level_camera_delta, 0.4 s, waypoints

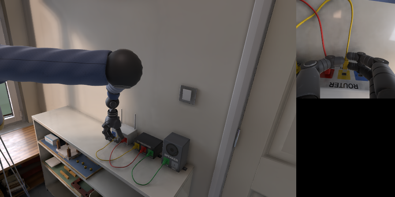R -179 621 904, 1 100 3, -83 -1 55, 5, tips 0 -14 158, 15 11 159, -15 15 160. Camera 652, 2 34 94, 100 -6 0

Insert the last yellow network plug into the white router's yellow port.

R506500508501501501495t500521485i500484491m500479489
